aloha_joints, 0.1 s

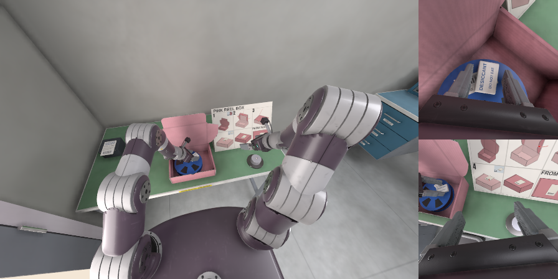R joints 39 9 14 129 86 34 43, 411 -315 263, 62 22 -76, 34 -94 0, 94. L joints -13 52 20 90 111 29 27, 526 -24 63, 32 -53 -78, -86 -51 -1, 56. Torso joints 806. Base. Head -12 50. Camera 18 -17 818, 63 -13 -77, -21 -98 0
[-0.233, 0.903, 0.351, 1.573, 1.941, 0.498, 0.472, 0.59, 0.688, 0.160, 0.250, 2.259, 1.495, 0.597, 0.757, 1.00, 0.806, 0.000, 0.000, 0.000, -0.210, 0.872]

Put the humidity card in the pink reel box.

[-0.232, 0.897, 0.353, 1.577, 1.943, 0.498, 0.470, 0.59, 0.688, 0.160, 0.250, 2.259, 1.495, 0.597, 0.757, 1.00, 0.806, 0.000, 0.000, 0.001, -0.208, 0.873]
